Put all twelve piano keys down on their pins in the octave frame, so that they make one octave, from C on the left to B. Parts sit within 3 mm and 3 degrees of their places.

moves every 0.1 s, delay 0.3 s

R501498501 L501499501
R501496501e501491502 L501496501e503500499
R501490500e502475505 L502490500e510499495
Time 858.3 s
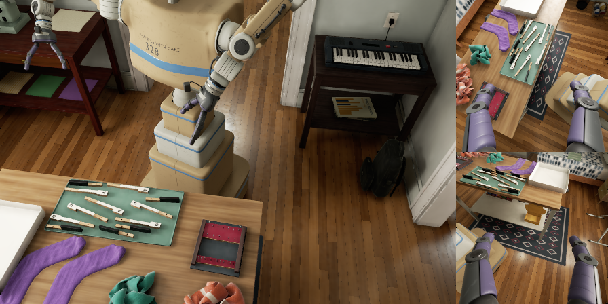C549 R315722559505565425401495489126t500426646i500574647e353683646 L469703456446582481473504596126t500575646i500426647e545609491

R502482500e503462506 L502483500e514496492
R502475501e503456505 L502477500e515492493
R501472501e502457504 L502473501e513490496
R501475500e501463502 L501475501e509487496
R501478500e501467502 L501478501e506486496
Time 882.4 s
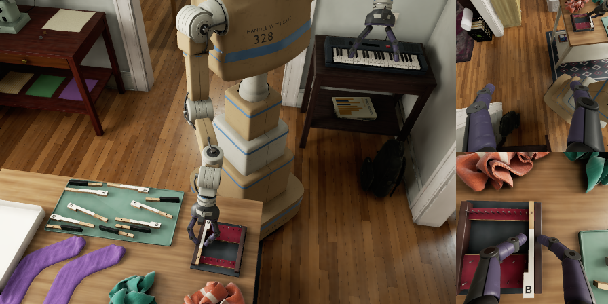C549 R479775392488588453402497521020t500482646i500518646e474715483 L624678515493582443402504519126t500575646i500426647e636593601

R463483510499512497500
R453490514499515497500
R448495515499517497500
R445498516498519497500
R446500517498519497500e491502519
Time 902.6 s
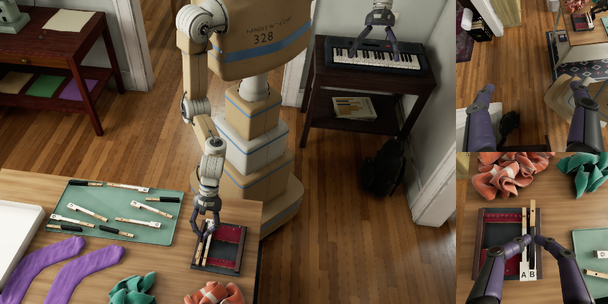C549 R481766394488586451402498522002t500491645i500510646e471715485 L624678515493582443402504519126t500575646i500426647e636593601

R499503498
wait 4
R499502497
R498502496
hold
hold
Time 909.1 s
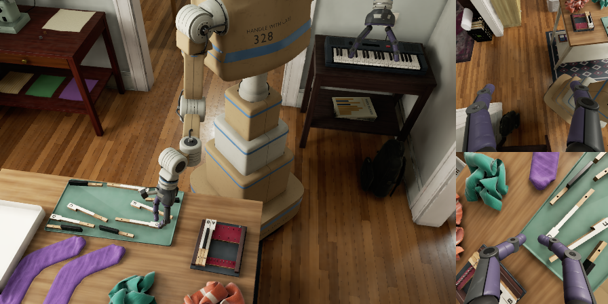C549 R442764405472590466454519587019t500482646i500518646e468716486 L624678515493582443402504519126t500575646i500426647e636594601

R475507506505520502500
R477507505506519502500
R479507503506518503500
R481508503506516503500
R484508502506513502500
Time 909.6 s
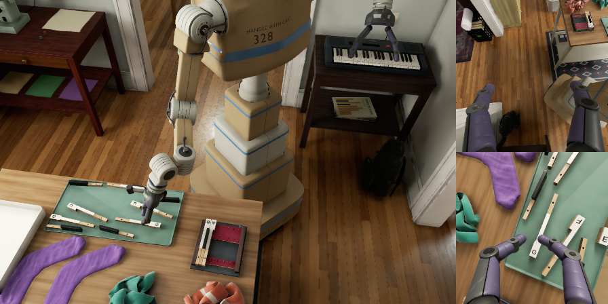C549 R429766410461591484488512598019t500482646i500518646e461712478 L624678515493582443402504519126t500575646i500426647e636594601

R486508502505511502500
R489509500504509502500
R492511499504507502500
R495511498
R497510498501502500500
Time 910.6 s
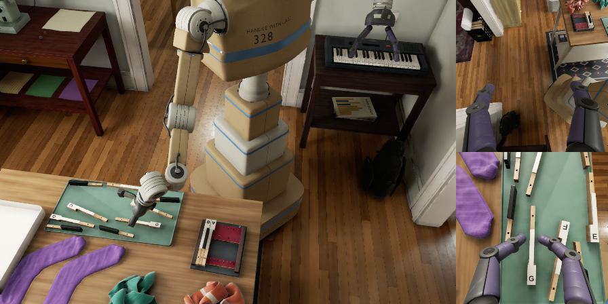C549 R420772414456589508518500598019t500482646i500518646e461705463 L624678515493582443402504519126t500575646i500426647e636594601

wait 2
R498506498
R498510499
R498513498500499501500
R499515498
R499515497
R499513497
R499510497
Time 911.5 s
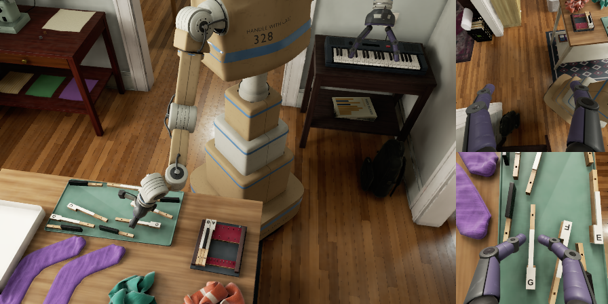C549 R419776414455589508517500598019t500482646i500518646e462705463 L624678515493582443402504519126t500575646i500426647e636594601

R499507497
R498505497
hold
hold
hold
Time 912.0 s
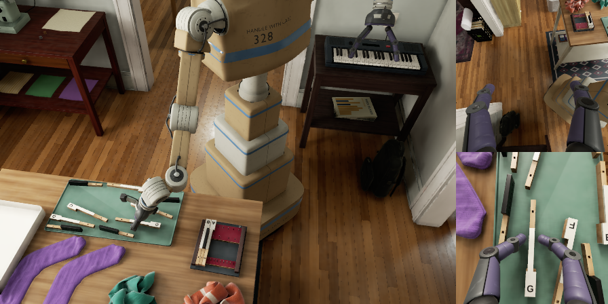C549 R420780414455589508517500598019t500482646i500518646e464705462 L624678515493582443402504519126t500575646i500426647e636594601

Rt500504500i500496500
hold
Rt500504500i500496500
Rt500504500i500496500
Rt500504500i500496500
Rt500504500i500496500
Rt500501500i500499500
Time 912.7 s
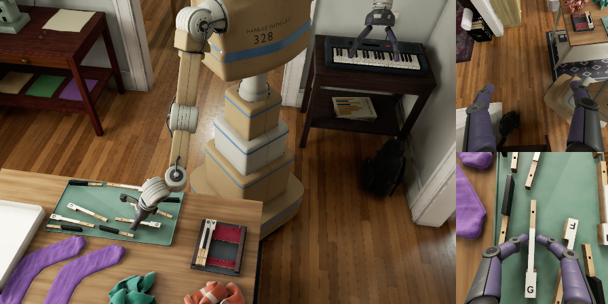C549 R420780414455589508517500598012t500486646i500514646e464705462 L624678515493582443402504519126t500575646i500426647e636594601

Rt500509496i500485493
R499503497t500518490i500472484
Rt500525485i500464476
R499501497t500524486i500466478
R499497498
R499490497e494506511
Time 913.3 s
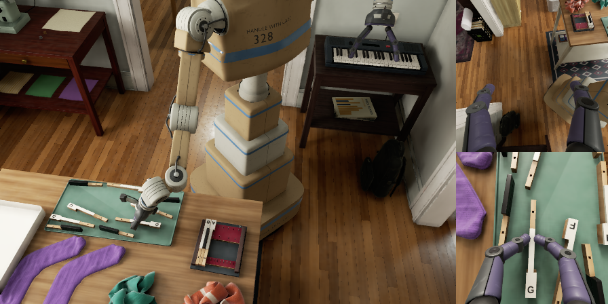C549 R420780414455589508517500598004t500490645i500510646e464705462 L624678515493582443402504519126t500575646i500426647e636594601

R500483497500499500500i500465478
R505480494499495499500
R513482492499490499500
R519486489498485499500
R523492488498482498500
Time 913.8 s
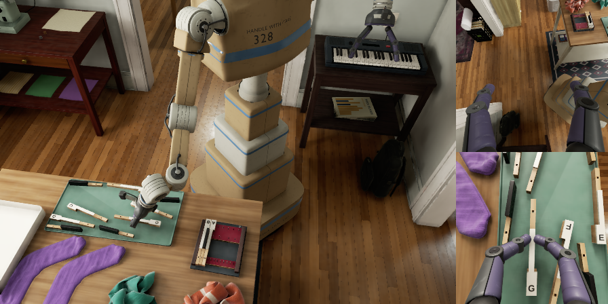C549 R420775414455589507517501599003t500491645i500510645e462706464 L624678515493582443402504519126t500575646i500426647e636594601

R525495488498481498500
R525497487498481499500
R525499487498481499500
R526500487499481499500
R526501487499480500500
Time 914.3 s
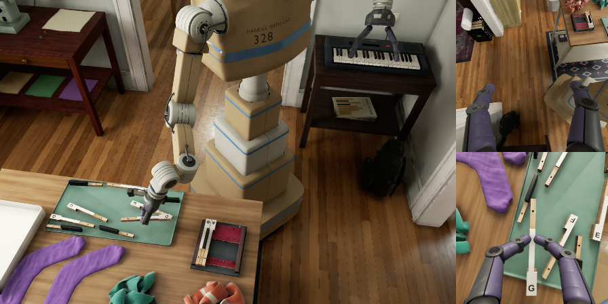C549 R431767409457590491490505599003t500491645i500510645e460709471 L624678515493582443402504519126t500575646i500426647e636594601

R527501487499481500500
R528501487499481500500
R528501487500481501500
R528502488500481501500e500502509
R529502488500480501500e500502508
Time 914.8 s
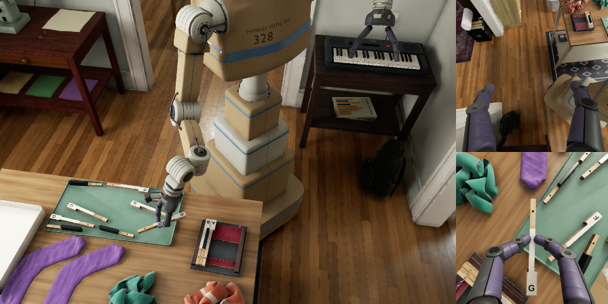C549 R446765404464590475456507589003t500491645i500510645e463712477 L624678515493582443402504519126t500575646i500426647e636594601

R529503488501480501500
R530503488501481501500
R530502488501481502500
R530503489501481502500
R528503490501483502500
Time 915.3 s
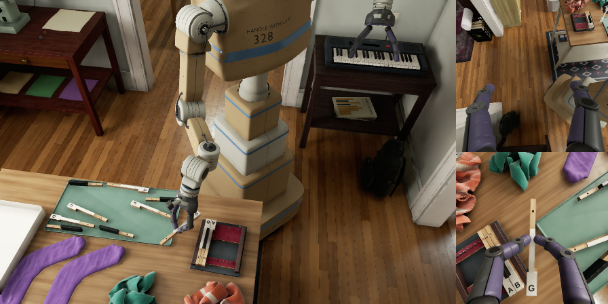C549 R462765398473590465427505568003t500491645i500510645e467714479 L624678515493582443402504519126t500575646i500426647e636594601

R526503490500484501500
R522504492501485501500
R520505493501487501500
R518505493500489501500
R515505494500490501500
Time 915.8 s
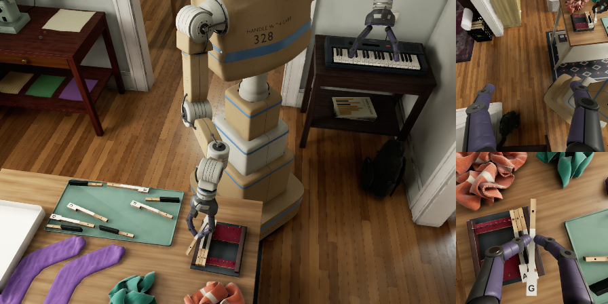C549 R478765394483589459409501541003t500491645i500510645e473714479 L624678515493582443402504519126t500575646i500426647e636593601

R512506495501492501500
R509508495501494500500
R506508496500496500500
R502507497
R500506498
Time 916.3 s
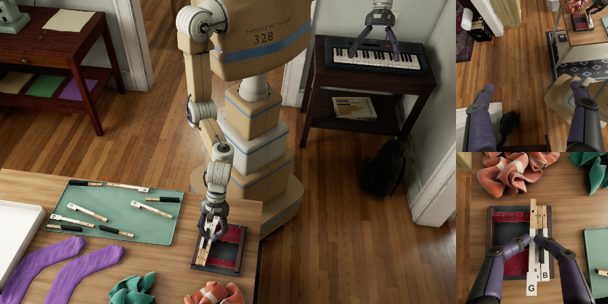C549 R488767391489590457402498522003t500491645i500510645e477714478 L624678515493582443402504519126t500575646i500426647e636593601

hold
hold
hold
R499504497501501500500
R499506497502502501500
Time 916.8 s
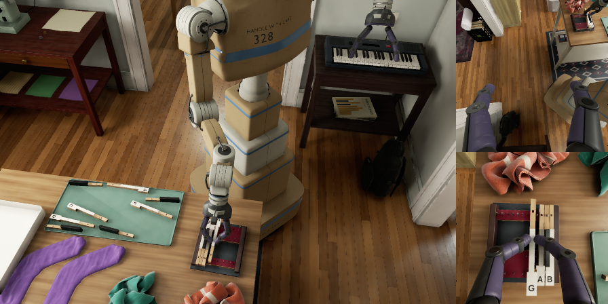C549 R490770391490590457402499519003t500491645i500510645e478713478 L624678515493582443402504519126t500575646i500426647e636593601

R499506497
R499506497
R499507497
R499507498500499500500
R499505499
R498504498500499500500
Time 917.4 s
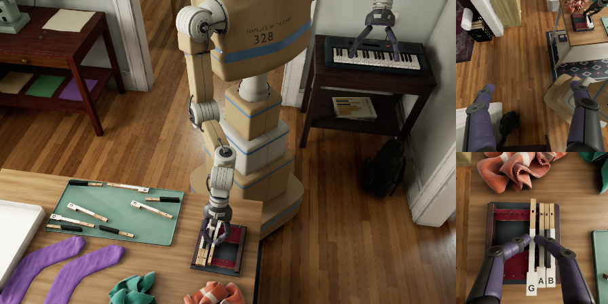C549 R490772391489590458402497520003t500491645i500510645e479713477 L624678515493582443402504519126t500575646i500426647e636593601

hold
hold
hold
hold
hold
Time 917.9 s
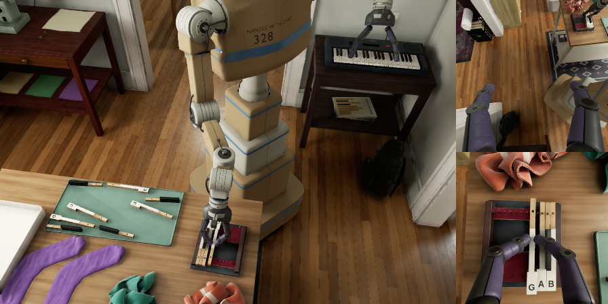C549 R490773391490590458402498519003t500491645i500510645e479713477 L624678515493582443402504519126t500575646i500426647e636593601

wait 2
R499503497t500512494i500481491
Rt500501500i500499500
R499503498t500498500i500502500
Rt500496500i500504500
R499502498t500496499i500504499
R499500498t500497500
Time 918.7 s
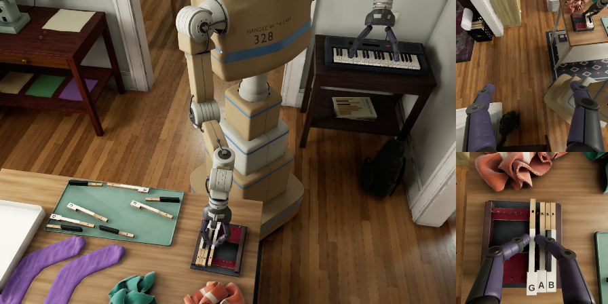C549 R489774390490590458402498519006t500489645i500511646e479713477 L624678515493582443402504519126t500575646i500426647e636593601

R499497498t500498500i500502500
R499493498t500498501i500502501
R496485499500498500500t500498501
R492479502500494499500t500498501i500502501
R485482506499489499500
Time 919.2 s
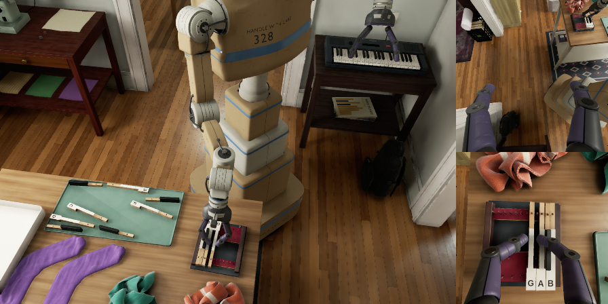C549 R489772391490590458402498519014t500485645i500516646e479713477 L624678515493582443402504519126t500575646i500426647e636593601

R477487510498485499500t500499500
R471493513498482501500t500499500
R468498514498482503500
R467501515498482506500e505504525
R467502516499482507500e505502521
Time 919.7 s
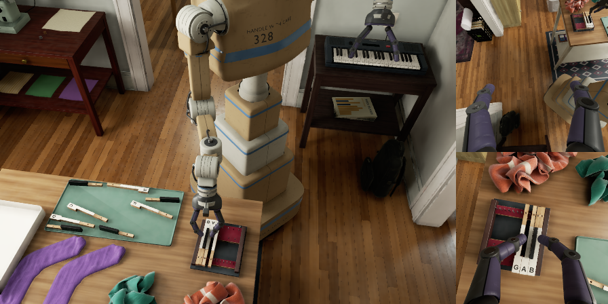C549 R482763395499589455400499501019t500482646i500517647e476715484 L624678515493582443402504519126t500575646i500426647e636593601

R467503518500482508500e508501516
R467504519500482509500
R468505518501482509500
R469505518502482508500
R470505517503481505500
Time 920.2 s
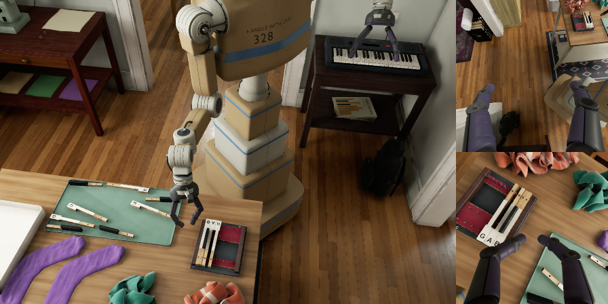C549 R466763404504588453406488468019t500482646i500517647e481716493 L624678515493582443402504519126t500575646i500426647e636593600

R471506517504480503500
R474507516504480501500
R477507515505481499500
R479507513505481496500
R480507511506482495500
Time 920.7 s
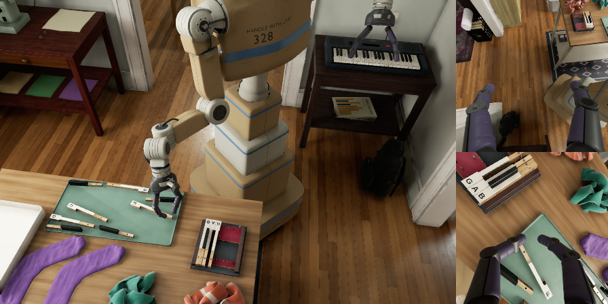C549 R450764414510590459424480438019t500482646i500517647e486714484 L624678515493582443402504519126t500575646i500426647e636593600

R482507509505484494500
R484507508505485493500
R487507505504487493500
R488507503504490494500
R491508502503492495500
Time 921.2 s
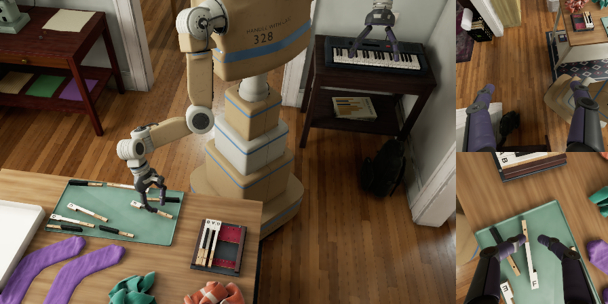C549 R440767422529591471447490416019t500482646i500518647e476709467 L624678515493582443402504519126t500575646i500426647e636594601

R493510501502494496500
R495511499501497498500
R497510498
hold
R499503497500500500500
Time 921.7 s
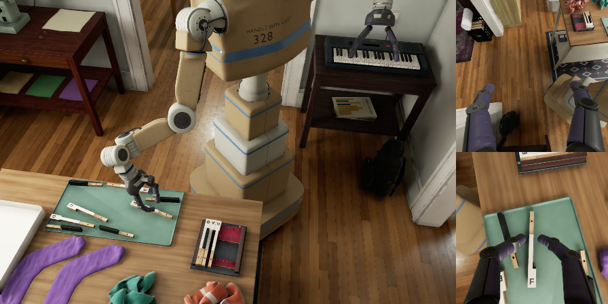C549 R436771425542589482461500408019t500482646i500518647e462707466 L624678515493582443402504519126t500575646i500426647e636594601

hold
hold
R499506497
R499510497
R499514497
R499515496
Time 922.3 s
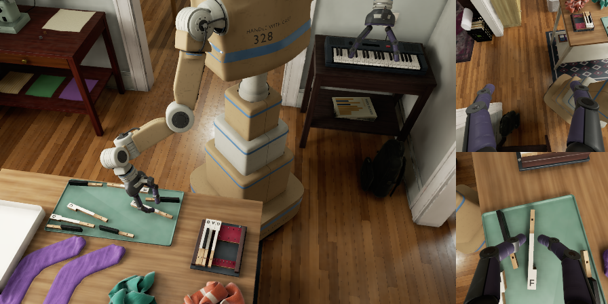C549 R436772426542589483462500408019t500482646i500518647e460707467 L624678515493582443402504519126t500575646i500426647e636594601

R499514496
R499512497
R499510497
R499507497
R499505497
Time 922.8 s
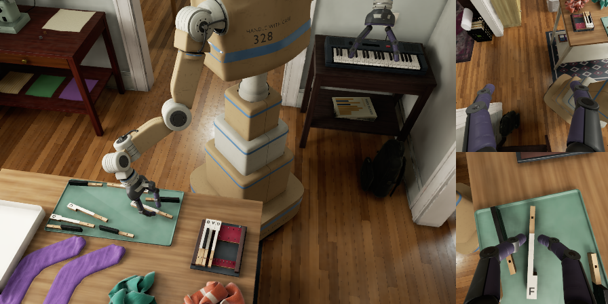C549 R436778425542589483462500408019t500482646i500518647e457708470 L624678515493582443402504519126t500575646i500426647e636594601

hold
hold
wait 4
R500502498
hold
hold
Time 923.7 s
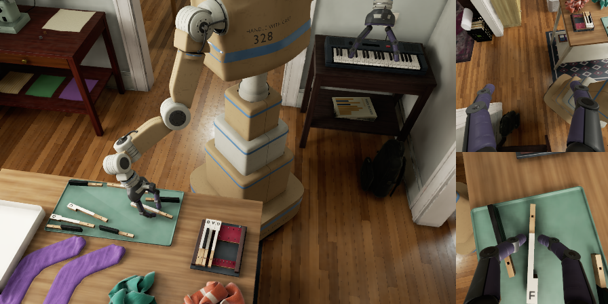C549 R436780425542589483462500408019t500482646i500518647e455708472 L624678515493582443402504519126t500575646i500426647e636594601

hold
Rt500505500i500495500
hold
Rt500505500i500495500
Rt500505500i500494500
Rt500505500i500494500
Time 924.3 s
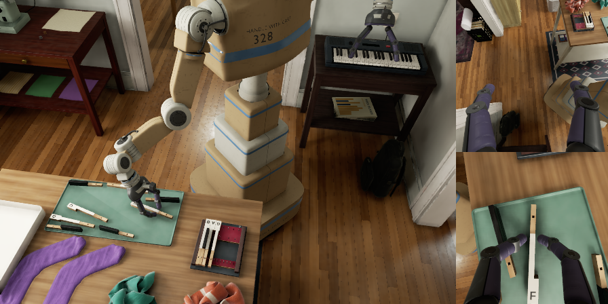C549 R436780426542589483462500408015t500484646i500516647e456709472 L624678515493582443402504519126t500575646i500426647e636594601

Rt500501500i500499500
Rt500509495i500485492
Rt500519490i500471483
Rt500525485i500464476
hold
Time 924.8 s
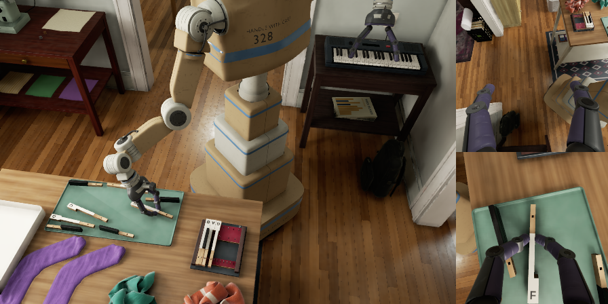C549 R436780426542589483462500408007t500488647i500512648e456709472 L624678515493582443402504519126t500575646i500426647e636594601

R499501497
R499497497
R499491496
R500483495500501501500
R505479493499505502500
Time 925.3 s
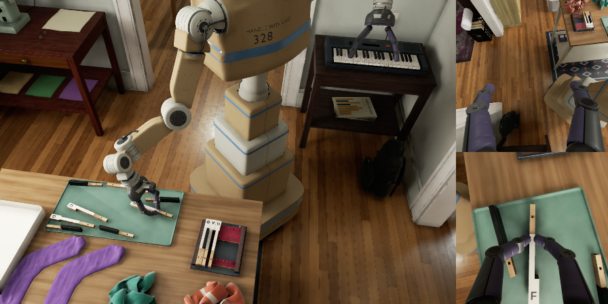C549 R436779426542589482462500408003t500491645i500510646e456709472 L624678515493582443402504519126t500575646i500426647e636594601

R511480489499510503500
R517485486499514503500
R520489483498516503500
R522493481498518503500
R523496480498518503500
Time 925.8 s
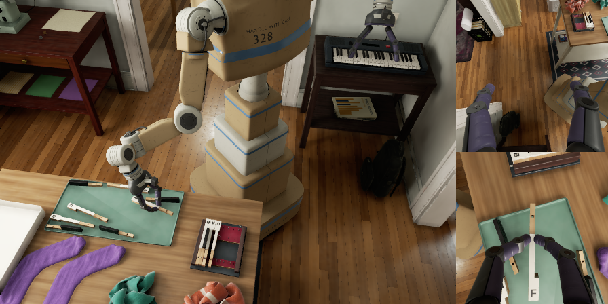C549 R439769423537590477452497412003t500491645i500510646e466708466 L624678515493582443402504519126t500575646i500426647e636594601

R525498479498519502500
R526499478498519500500
R527499478498519499500
R527500478498519498500e509510534
R530501478499519497500e500510535
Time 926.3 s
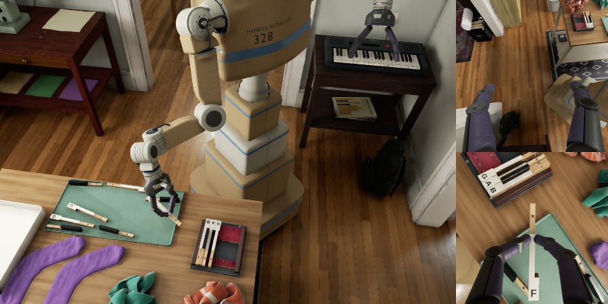C549 R452765414522591465427492433003t500491645i500510646e484710471 L624678515493582443402504519126t500575646i500426647e636594601

R531502478499519497500e495509532
R532502478499519496500e491507526
R533503479500519496500e486505518
R531503480500518497500e484503509
R531504481501518497500
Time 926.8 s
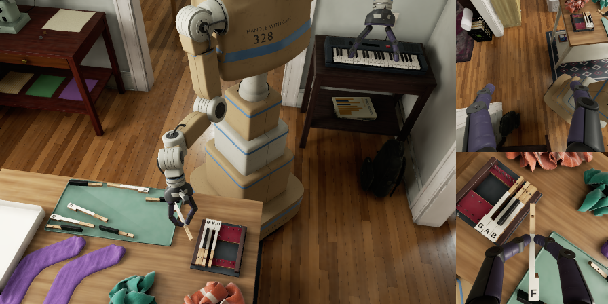C549 R467765403511590458408494462003t500491645i500510646e484715486 L624678515493582443402504519126t500575646i500426647e636593600

R529504483501517498500
R525504484501516499500
R522504486501514499500
R519504488501512500500
R516504489501511501500
